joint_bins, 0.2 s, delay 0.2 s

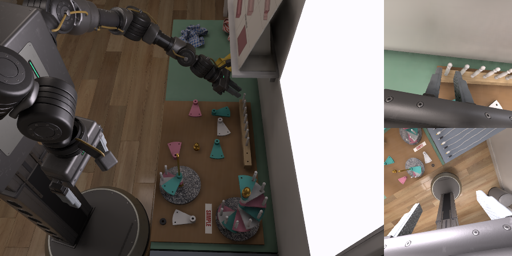R joints 154 14 -125 127 -40 41 -158, 369 -118 575, 0 0 -100, 0 -100 0, 110. L joints 13 54 -37 65 -5 -8 66, 570 604 99, 78 10 -62, 13 -99 0, 24. Torso joints 922. Base. Camera 651 -323 1140, -17 54 -82, 96 29 -1

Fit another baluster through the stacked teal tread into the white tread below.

128 128 128 128 128 128 127 255 128 128 128 128 128 128 128 57 128 128 128 128
